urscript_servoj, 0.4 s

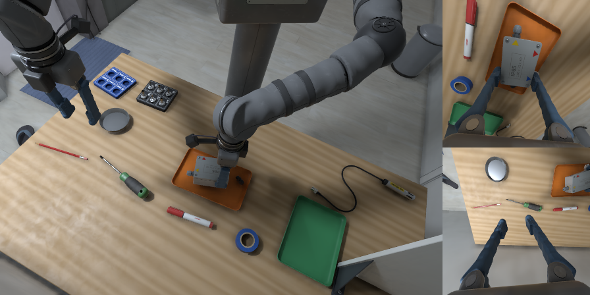R joints 129 88 -120 109 138 -122 87, 398 -512 1033, -1 2 -100, 39 92 1, 45. L joints 87 -15 -110 65 -109 84 -51, 477 -188 831, 1 -1 -100, -96 27 -1, 69. Camera 791 -312 1517, -49 16 -86, 16 98 10
servoj([2.2561, 1.5284, -2.0916, 1.8999, 2.4077, -2.1323, 1.5129]) # right
rq_move(163) # right
servoj([1.5098, -0.2556, -1.9186, 1.1343, -1.9099, 1.4600, -0.8821]) # left
rq_move(114) # left

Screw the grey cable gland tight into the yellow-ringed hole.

servoj([2.2554, 1.5283, -2.0917, 1.9015, 2.4053, -2.1329, 1.5153]) # right
servoj([1.5006, -0.2555, -1.9221, 1.1310, -1.9134, 1.4505, -0.8792]) # left
rq_move(134) # left
